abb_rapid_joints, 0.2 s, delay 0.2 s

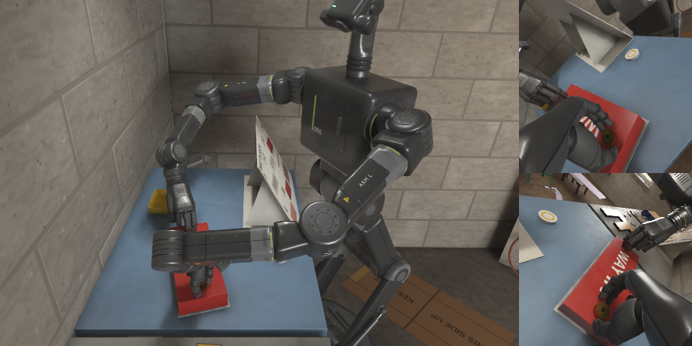R joints 74 43 -95 90 107 -46 -50, 457 -126 63, 0 0 -100, 11 99 0, 31, tips 15 24 124, 24 69 125, 7 70 125, -10 40 66, -22 39 59. L joints 65 16 -64 46 96 -96 -106, 506 119 63, 0 0 -100, 67 75 0, 31, tips 15 -24 124, 24 -70 126, 7 -70 125, -10 -40 66, -22 -39 60. Torso joints 387. Base. Camera 707 759 750, -42 -77 -49, -88 47 3
T_ROB_R: MoveAbsJ [74.1,43.4,-95.2,89.7,106.8,-46.1,-50.4], vmax, fine, tool0;
T_ROB_R: g_MoveTo 30.6;
T_ROB_R: Set_thumb [15.1,24.0,124.3];
T_ROB_R: Set_index [24.2,69.3,125.4];
T_ROB_R: Set_middle [6.5,69.9,125.5];
T_ROB_R: Set_ring [-9.7,40.0,65.7];
T_ROB_R: Set_little [-21.5,39.1,59.3];
T_ROB_L: MoveAbsJ [65.1,16.5,-63.9,45.8,95.8,-96.5,-106.1], vmax, fine, tool0;
T_ROB_L: g_MoveTo 30.8;
T_ROB_L: Set_thumb [15.0,-24.1,123.9];
T_ROB_L: Set_index [23.7,-70.0,125.7];
T_ROB_L: Set_middle [6.5,-69.8,125.3];
T_ROB_L: Set_ring [-9.7,-40.0,65.9];
T_ROB_L: Set_little [-21.6,-39.2,59.8];
Set_torso [386.8];
Set_base [0.0,0.0,0.0];

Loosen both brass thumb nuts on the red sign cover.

T_ROB_R: MoveAbsJ [73.9,43.4,-95.0,89.3,107.4,-46.6,-51.2], vmax, fine, tool0;
T_ROB_R: g_MoveTo 20.0;
T_ROB_R: Set_thumb [15.1,29.0,124.3];
T_ROB_R: Set_index [24.2,64.3,125.4];
T_ROB_R: Set_middle [6.5,63.4,125.5];
T_ROB_R: Set_ring [-9.7,40.0,65.8];
T_ROB_R: Set_little [-21.4,39.4,59.5];
T_ROB_L: MoveAbsJ [65.1,16.5,-63.8,45.9,95.7,-96.3,-105.6], vmax, fine, tool0;
T_ROB_L: g_MoveTo 20.6;
T_ROB_L: Set_thumb [15.0,-28.1,124.9];
T_ROB_L: Set_index [23.7,-62.3,125.8];
T_ROB_L: Set_middle [6.6,-64.8,125.3];
T_ROB_L: Set_ring [-9.7,-40.5,65.4];
T_ROB_L: Set_little [-21.4,-39.2,59.9];
Set_base [-0.1,0.2,0.0];
